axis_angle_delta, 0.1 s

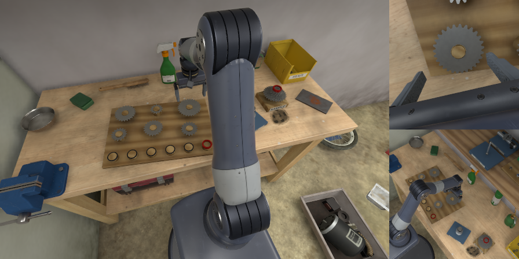R 565 -28 106, 0 0 -100, 2 100 0, 110. Camera 10 132 668, 55 -17 -82, -30 -95 0

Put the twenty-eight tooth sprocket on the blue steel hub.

position: 2.3 1.3 -1.6; rotation: 0.40 -0.91 0.08 0.4
